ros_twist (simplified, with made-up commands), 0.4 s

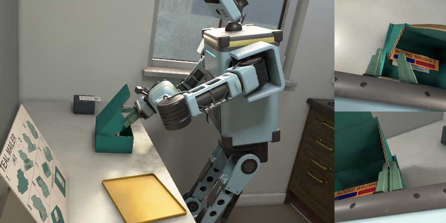R 475 -132 120, 98 5 -19, 4 -100 -5, 1. L 448 76 139, 69 6 -72, 14 -99 4, 30. Base. Camera 479 1392 636, -14 -94 -31, -99 10 13

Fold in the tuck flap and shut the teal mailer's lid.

right_twist: {linear: {x: 0.000, y: 0.000, z: 0.000}, angular: {x: 0.00, y: 0.00, z: 0.00}}
right_gripper: {position: 0.000}
left_twist: {linear: {x: -0.048, y: 0.014, z: 0.062}, angular: {x: 0.05, y: 0.50, z: -0.18}}
left_gripper: {position: 0.040}
cmd_vel: {linear: {x: 0.000, y: 0.000}, angular: {z: 0.000}}
